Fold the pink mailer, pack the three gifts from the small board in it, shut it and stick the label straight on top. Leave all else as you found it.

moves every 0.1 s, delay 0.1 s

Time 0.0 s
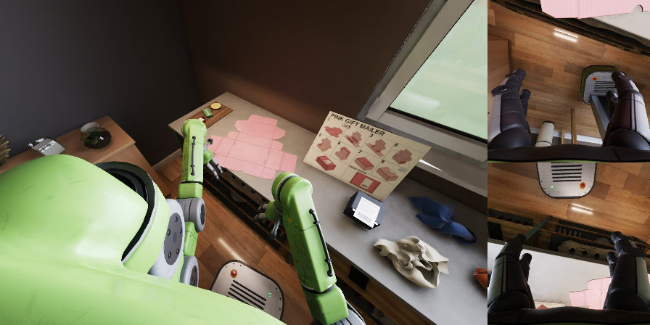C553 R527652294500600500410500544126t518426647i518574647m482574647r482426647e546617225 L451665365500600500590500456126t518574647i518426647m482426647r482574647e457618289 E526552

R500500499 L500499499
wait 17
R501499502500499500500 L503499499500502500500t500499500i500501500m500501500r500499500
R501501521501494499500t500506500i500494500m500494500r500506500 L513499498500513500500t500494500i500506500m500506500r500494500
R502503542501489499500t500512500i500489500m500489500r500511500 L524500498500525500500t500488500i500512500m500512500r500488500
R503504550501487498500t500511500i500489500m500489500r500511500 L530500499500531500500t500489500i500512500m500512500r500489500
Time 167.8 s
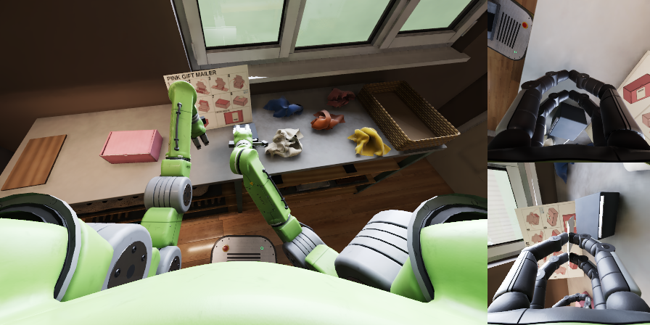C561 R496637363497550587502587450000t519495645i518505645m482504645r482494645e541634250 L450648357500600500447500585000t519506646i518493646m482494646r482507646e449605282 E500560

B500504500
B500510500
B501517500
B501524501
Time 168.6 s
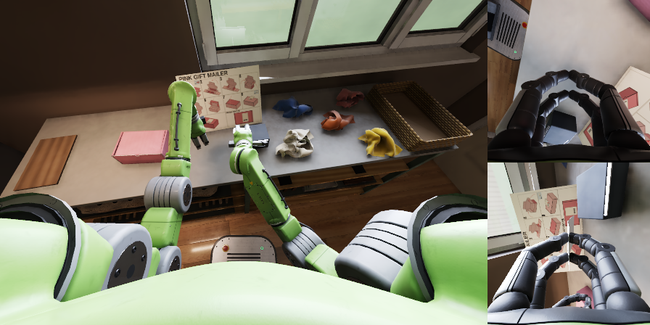C561 R496637363497550587502587450000t519495645i518505645m482504645r482494645e540634250 L449648357499600500447500585000t519506646i518493646m482494646r482507646e448605282 E500560

B502553501
B503557501
B503560501
B503562502
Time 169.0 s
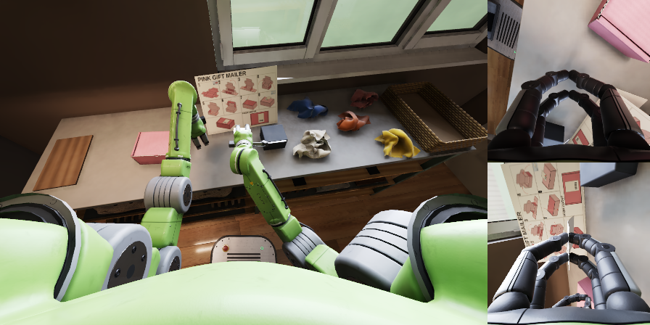C561 R496637363497550587502587450000t519495645i518505645m482504645r482494645e541634250 L450648357499600500447500585000t519506646i518493646m482494646r482507646e448605282 E500560

B503565502
B503566501
B503566501
B503565502
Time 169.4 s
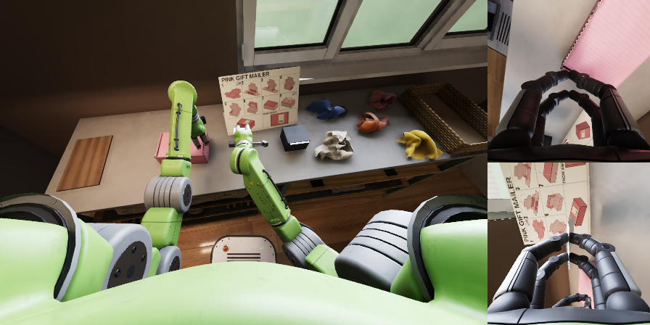C561 R496637363497550587502587450000t519495645i518505645m482504645r482494645e541634250 L450648357500600500447500585000t519506646i518493646m482494646r482507646e449605282 E500560

B503565502
B503563501
B503560501
B502556501
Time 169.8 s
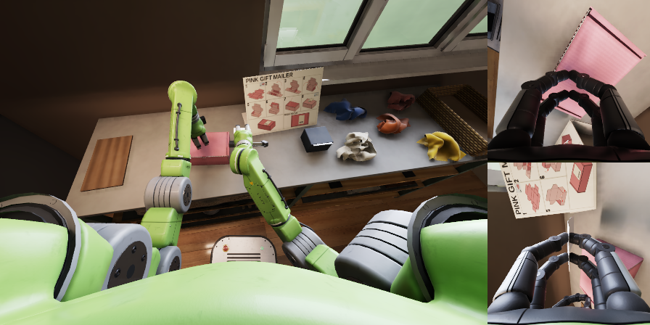C561 R497637363497550587502587450000t519495645i518505645m482504645r482494645e545634250 L450648357500600500447500585000t519506646i518493646m482494646r482507646e452605282 E500560

B502552501
B502547501
B502542501
B502537501
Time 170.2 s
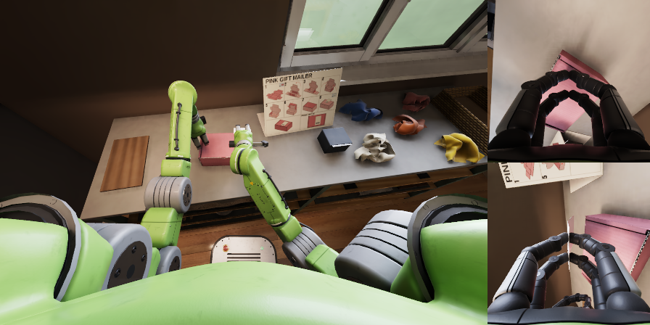C561 R497637363497550587502587450000t519495645i518505645m482504645r482494645e542634250 L450648357500600500447500585000t519506646i518493646m482494646r482507646e450605282 E500560

R502500499 B502530501
B501523501
B500516500
B500510500
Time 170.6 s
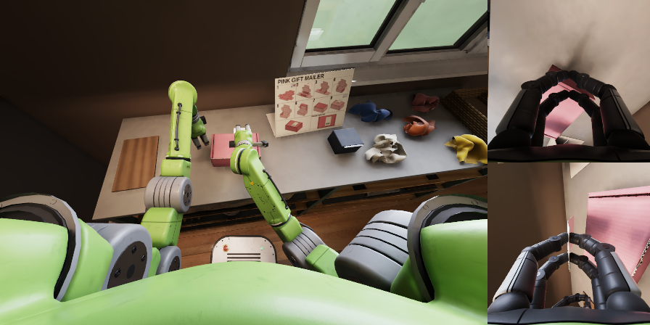C561 R497637362497550587502587450000t519495645i518505645m482504645r482494645e543634250 L450648356500600500447500585000t519506646i518493646m482494646r482507646e451605282 E500560

hold
hold
hold
hold
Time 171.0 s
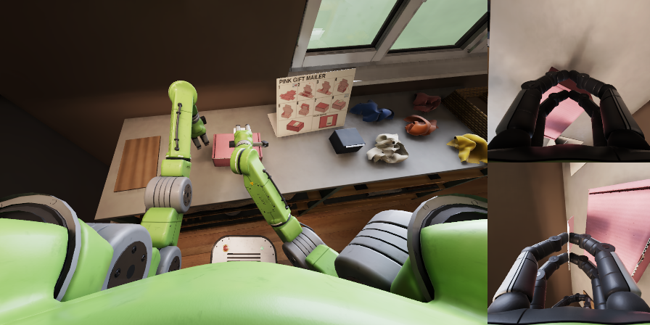C561 R496637363497550587502587450000t519495645i518505645m482504645r482494645e541634250 L450648357500600500447500585000t519506646i518493646m482494646r482507646e449605282 E500560

Rt499524485m500469478r500535474
hold
hold
hold
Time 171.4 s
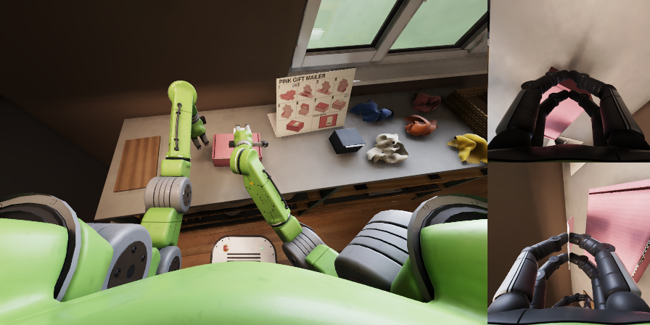C561 R496637363497550587502587450000t518495645i518505645m482504645r482495645e541634250 L450648357500600500447500585000t519506646i518493646m482494646r482507646e449605282 E500560

hold
R497515495 L499499499
R493530490 L497499500
R493533489500501500500 L496500500
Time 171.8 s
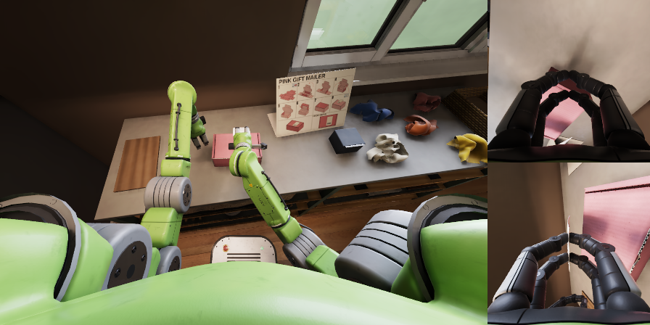C561 R495644361497550587502587450000t518495645i518505645m482504645r482495645e542635248 L449648357500600500447500585000t519506646i518493646m482494646r482507646e448605282 E500560

R495528490 L496500499500501500500
R498522490 L497499499
R500519490 L497499500
R501514491 L497499500
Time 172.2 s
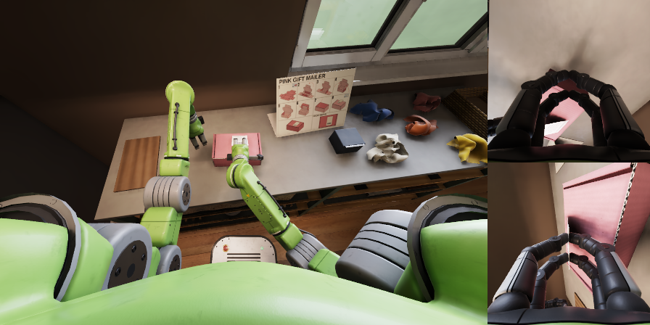C561 R494654357498550587501587450000t518495645i518505645m482504645r482495645e545637245 L447648357500600500447500585000t519506646i518493646m482494646r482507646e448605283 E500560

R501511492 L497499500
R500505494
R500502497
Lm500504499
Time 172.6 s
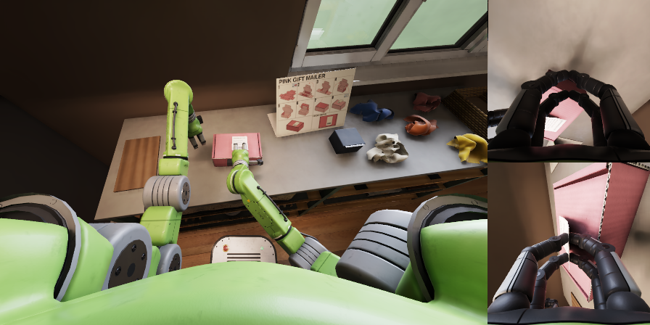C561 R494657355497550587501587450000t518495645i518505645m482504645r482495645e546638243 L446648357500600500447500585000t519506646i518493646m482494646r482507646e448605283 E500560

hold
L502500500500501500500
L510500506500504500500i500503498m500504498r500496498
R501499500 L519499512500507500500
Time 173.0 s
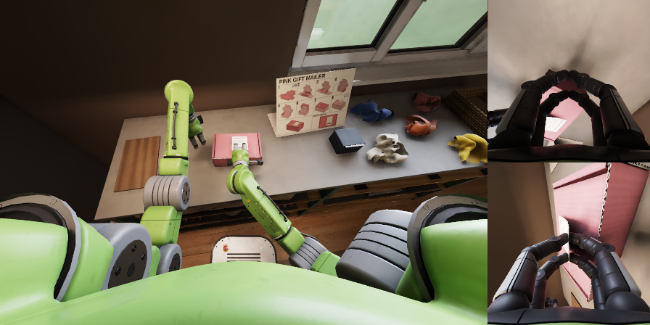C561 R494657355498550587501587450000t518495645i518505645m482504645r482495645e546638244 L448648359500600500450500586000t519506646i518493646m482494646r482507646e448605284 E500560

L523499516501509500500
R502500501 L525500517501510500500i500503499
L532500520500512500500
R501499500 L539500523500516500500
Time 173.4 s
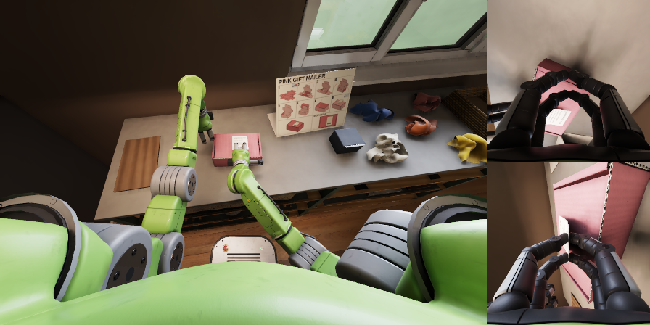C561 R494657355498550587501587450000t518495645i518505645m482504645r482495645e546638243 L460648366500600499464501593000t519506646i518493646m482494646r482507646e453604292 E500560

R502499500 L543501522501518500500
R502499501 L544502518501518499500
L542504511501517499500
L541507506501515500500
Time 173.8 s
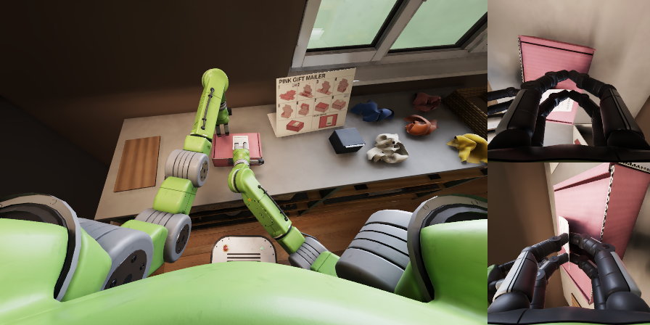C561 R494657356498550587501587450000t518495645i518505645m482504645r482495645e546638243 L478650374500600499489501599000t519506646i518493646m482494646r482507646e461601301 E500560

L541518503501509500500
L538527501t500497499r500497499
L524524499i500504499
L509515499502500499500
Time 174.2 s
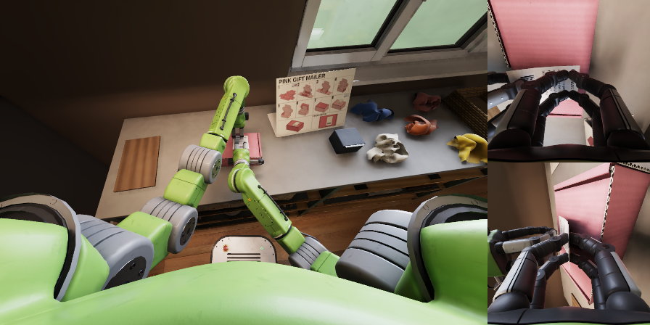C561 R494657356498550587501587450000t518495645i518505645m482504645r482495645e545638243 L493659376499600499497501600000t519506646i518493646m482494646r482507646e468602303 E500560

L500509498m500503498
L498507497i500504498
L499506498
L499510497t500488494i500518491m500517491r500483491
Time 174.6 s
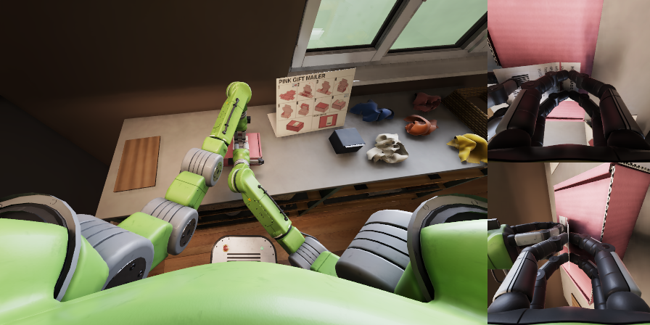C561 R495657356498550587501587450000t518495645i518505645m482505645r482495645e546638244 L493661376500600501498499600000t519505646i518493646m482494645r482507646e468605302 E500560

L499514496t500479487i500531480m500530481r500470481
L499516495t500474484i500537475m500536475r500465475
L499517495
hold
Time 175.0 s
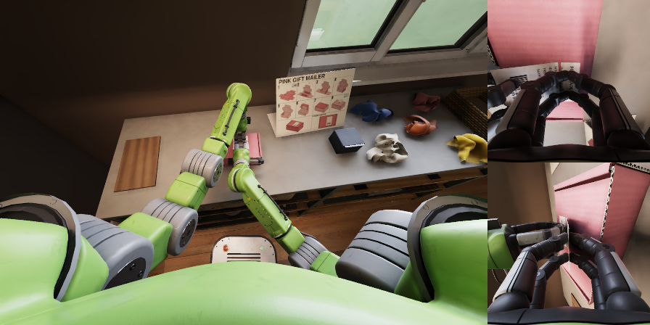C561 R495658357498550587501587450000t518495645i518505645m482505645r482495645e545638245 L493662377500600502497498600000t519503644i518494645m482496644r482506644e468605303 E500560

Lr500465477
hold
Rt500519490i499474485m499475485r500528482 Lt500475485i500537476m500535476
R500498501t500507497i500491496m500491496r500511495
R500496502t500499500i500501500m500501500r500499500
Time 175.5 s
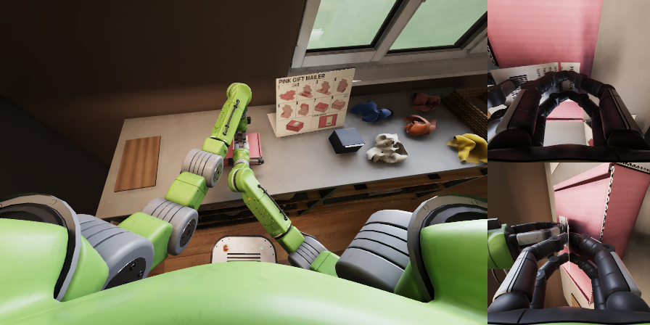C561 R495657357498550587501587450000t518494646i518505645m482505645r482494645e545638245 L493662377500600502497498600000t519503644i518494645m482496645r482505645e468605303 E500560

R500496502i500501500m500501500r500499500
R500497502t500498500i500501500m500502500r500498500
R500498502t500498499i500501499r500498499
R500498502t500494500i500506500m500506500r500495500
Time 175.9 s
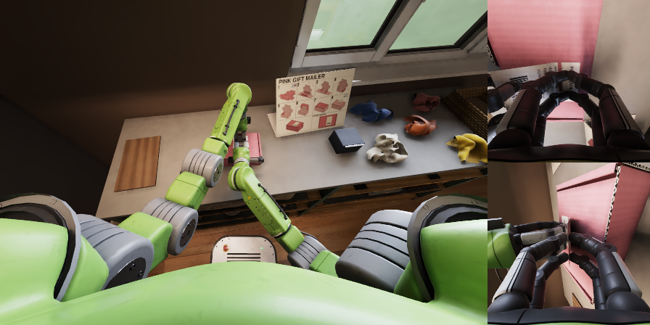C561 R495656358498550587501587450000t518492646i518507646m482507646r482492646e545638245 L493662377500600502498498600000t519503645i518494645m482496645r482505645e469605303 E500560

Rt500492500i500510500m500510500r500492500
R500499501i500508501m500511501r500493501
R500500500t500496501i500505501m500510501r500495501
R500500498m500507501
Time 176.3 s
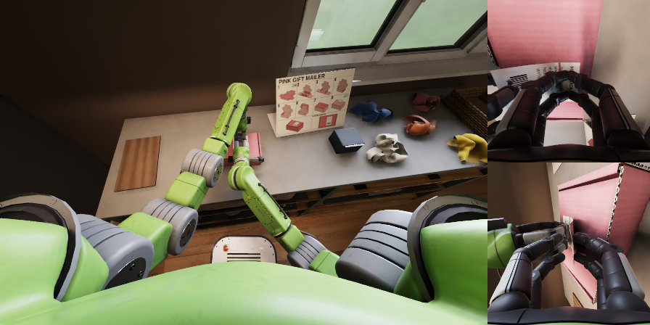C561 R495655358497550587501587450016t518484646i518516646m482517646r482485646e545638246 L493662377500600502498498600000t519503645i518494645m482496645r482506645e469605303 E500560

R500501496
R500501493r500499500
R500500490m500499499
R499499488499500500500m500497498 Lr500465476
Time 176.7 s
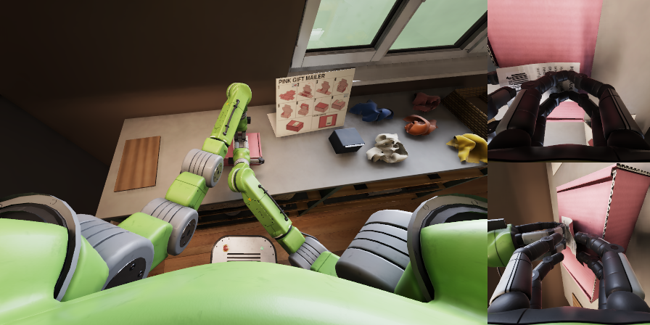C561 R495656355498549587501587451018t518483647i518517647m482523648r482483646e546638244 L493662376500600502498498600000t519503644i518494645m482496645r482505645e468605303 E500560

R499499483496499500500m500496498
R499497479494499500500m500496497
R500495481492499500500m500497499
R500495488490499500500m500498500
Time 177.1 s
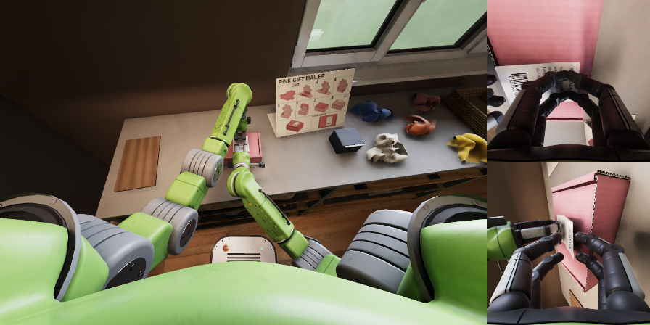C561 R495655349498555583501583445018t518483647i518517647m482519646r482483646e548637242 L493662377500600502497498600000t519503645i518494645m482496645r482505645e468605304 E500560

R500487492486500500500
R500480494482501499500
R500478497480501499500
R502479500480501500500
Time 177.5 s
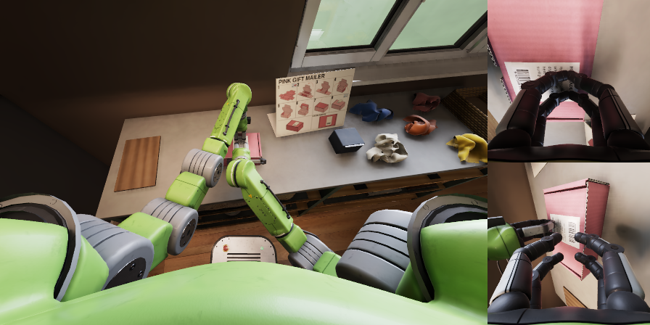C561 R495649345499571571502571429018t518483647i518517647m482517646r482483646e545634246 L493662377500600502498498600000t519503645i518494645m482496645r482505645e468605303 E500560

R514483504481504501500
R527488507482507502500
R536493510482509502500
R540495512482509502500
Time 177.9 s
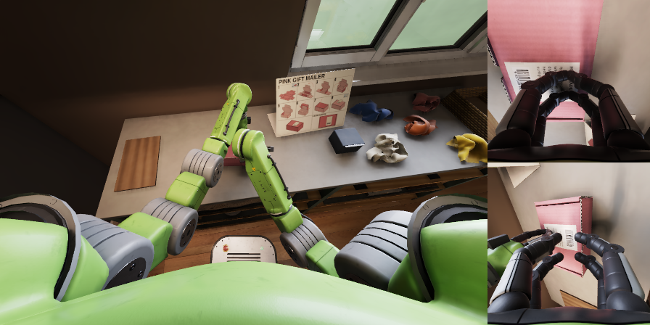C561 R505643346501589546493546412018t518483647i518517647m482517646r482483646e538624259 L493662377500600502498498600000t519503645i518494645m482496645r482505645e469605303 E500560

R540498513483509502500
R539500515483509502500
R540500517483509502500
R541500519483509502500
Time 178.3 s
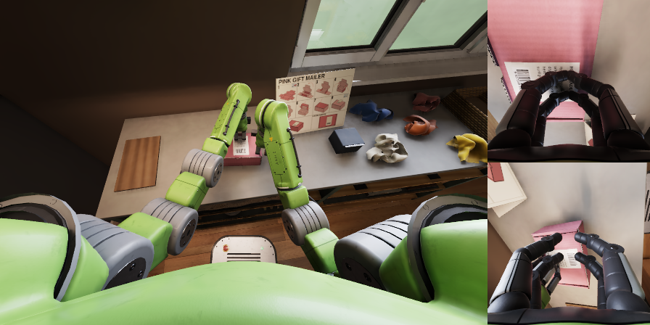C561 R523642351502598522479522405018t518483647i518517647m482517646r482483646e539615271 L493662377500600502498498600000t519503645i518494645m482496645r482505645e468605303 E500560

R542502521483509502500
R540503521484508502500
R525503513490505501500e508476521 Le499507498
hold
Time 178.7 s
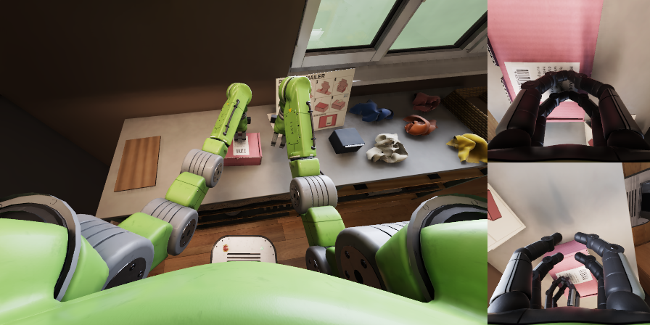C561 R538644358499600500468500405018t518483647i518517647m482517646r482483646e544604285 L493662376500600502498498600000t519503645i518494645m482496645r482505645e468606303 E500560

hold
hold
hold
hold
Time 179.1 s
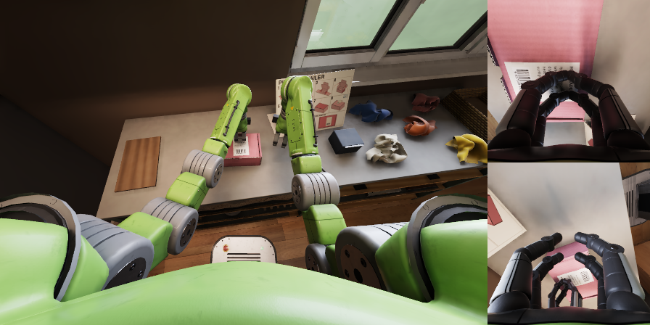C561 R538644358500600500468500405018t518483647i518517647m482517646r482483646e544604285 L493663377500600502498498600000t519503645i518494645m482496645r482505645e468606303 E500560

R500501502
hold
R499501501
hold
hold
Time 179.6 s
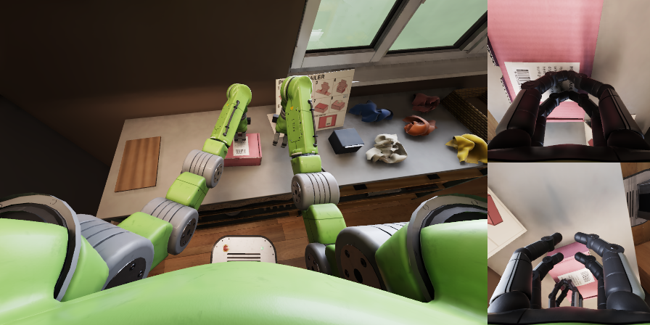C561 R538645358500600500468500405018t518483647i518517647m482517646r482483646e544604285 L493663377500600502497498600000t519503645i518494645m482496645r482505645e468606303 E500560

hold
L498512497t499478487i500534479m500531479r500468480
L498508498t499493495i500517491m500515491r500485491
L498502499t500510501i500496500m500493500r500506500
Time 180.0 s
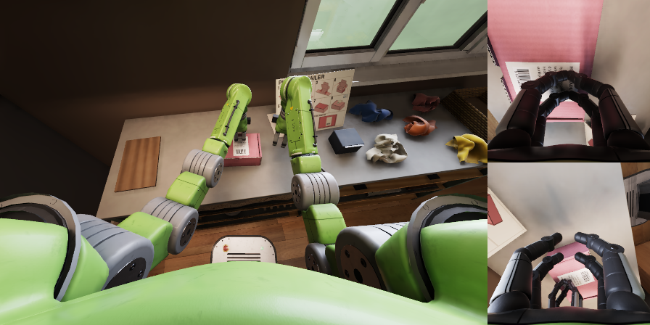C561 R538645358500600500468500405018t518483647i518517647m482517646r482483646e543604284 L493662376500600501498499600000t519503645i518494645m482496645r482505645e468606303 E500560

R500500500 L499495496t500516502i500487502m500485502r500513502
L499487484i500487502r500513502
L500483471
L500492463
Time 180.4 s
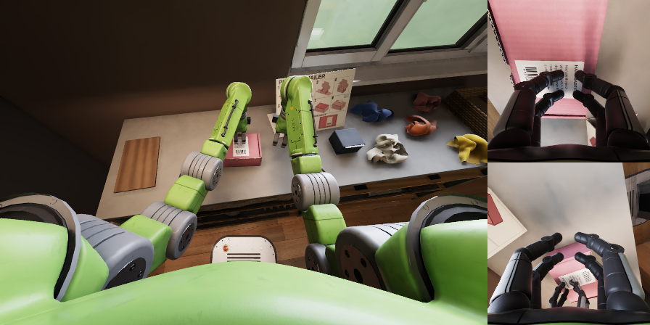C561 R538645357500600500468500405018t518483647i518517647m482517646r482483646e544604282 L493658369500600501497499600020t519518647i518482647m482482647r482518646e467607296 E500560

L500503464
L500511477
L500514492
L500513499
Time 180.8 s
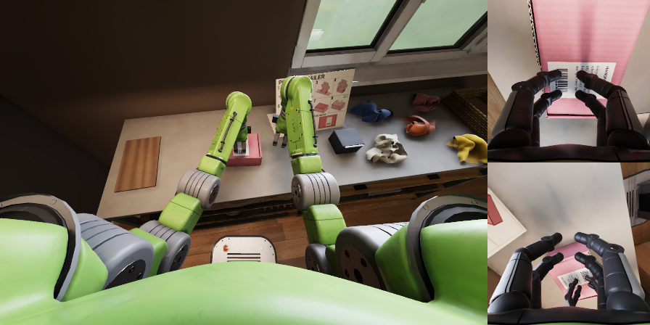C561 R538644358500600500468500405018t518483647i518517647m482517646r482483646e544604284 L493661361500600501497499600022t519519647i518481647m482481647r482519646e466612289 E500560

L500511500
L500511497
L499514496
L499514496t500502501
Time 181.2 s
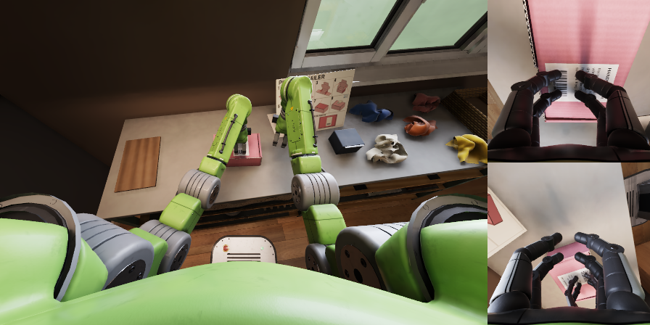C561 R538645358500600500468500405018t518483647i518517647m482517646r482483646e544604284 L494663361500600502497498600021t519518646i518481646m482481646r482518646e466613290 E500560

Lt500502501r500501501
hold
Lt500503502r500502502
Lt499507502i500496501m500496501r500506502
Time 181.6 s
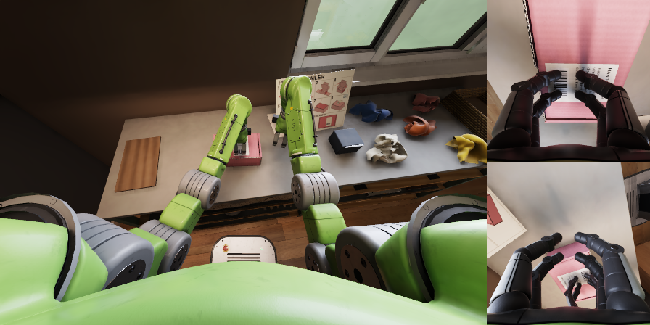C561 R538645358500600500468500405018t518483647i518517647m482517646r482483646e544604285 L493663362500600502497498600021t519518646i518481646m482481646r482518646e466613290 E500560

L499508497t499514502i500489501m500489501r500513502
L499501498t499516502i500488501m500487501r500515502
L499492499t500517501i500488500m500487500r500516501
L497482499t500512500i500496500m500495500r500513501
L490476496t500500499i500501500m500501500r500502500
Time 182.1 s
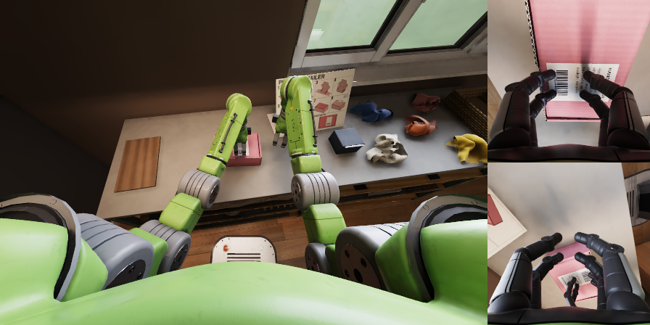C561 R538645358500600500468500405018t518483647i518517647m482517646r482483646e544604283 L493660360500600501497499600048t518534647i518469647m482469647r482532647e466611289 E500560

L483477493t500494500i500503500m500504500r500496500
L480478493t500493500r500494500
L478479494499499500500r500495499
L469482495499494500500
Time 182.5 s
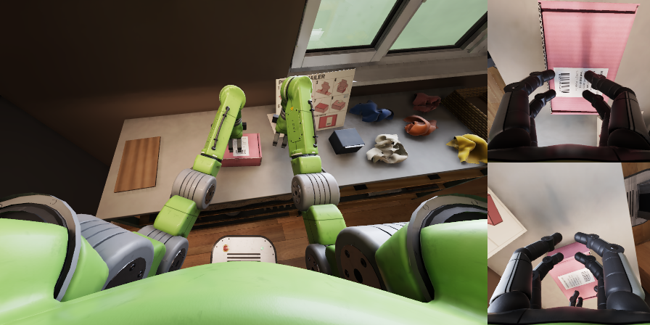C561 R538645357500600500468500405018t518483647i518517647m482517646r482483646e544604283 L486651359500600501497499600042t518529647i518471647m482472647r482530647e462607287 E500560

L461486494499489500500
L454488493499485500500
L452490493500485501500
L458494494500488501500
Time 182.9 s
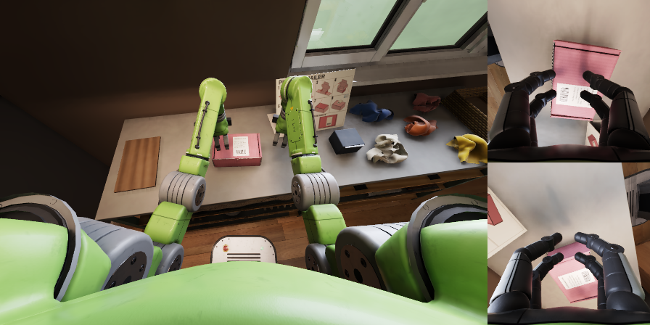C561 R538645357500600500468500405018t518483647i518517647m482517646r482483646e544604283 L472645356501600500483500598041t518529647i518472647m482472647r482528646e456605283 E500560

L467497495499490501500
L471498497499491500500
L474498497500493500500
L484499498500496501500
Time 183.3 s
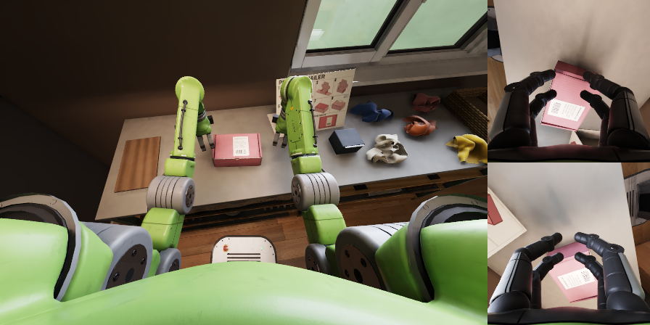C561 R538645357500600500468500405018t518483647i518517647m482517646r482483646e544604283 L454643355501600500465500594041t518529647i518472647m482472647r482528646e450604281 E500560

L494499499
hold
hold
hold
